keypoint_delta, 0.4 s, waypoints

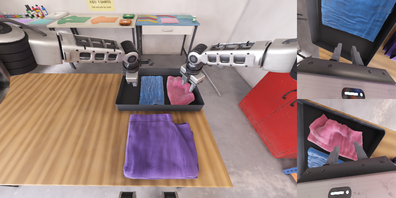R 218 409 465, 11 97 21, 52 13 -85, 48. L -71 378 468, 0 93 38, -1 38 -93, 30. Base. Head 0 48. Camera 518, 0 74 67, 100 0 0

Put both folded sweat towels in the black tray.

R489495482511512468455500448 L500500500 B500500500
